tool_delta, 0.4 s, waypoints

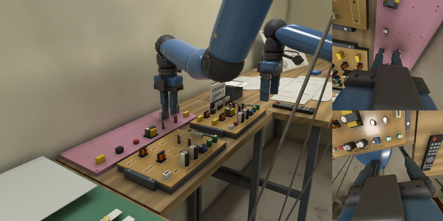R 364 288 951, 0 100 0, 61 0 79, 94. L 0 326 932, 0 100 -1, -79 1 61, 27. Camera 382, -1 34 94, 100 4 0

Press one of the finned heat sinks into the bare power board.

R499501500 L482540500499500500500
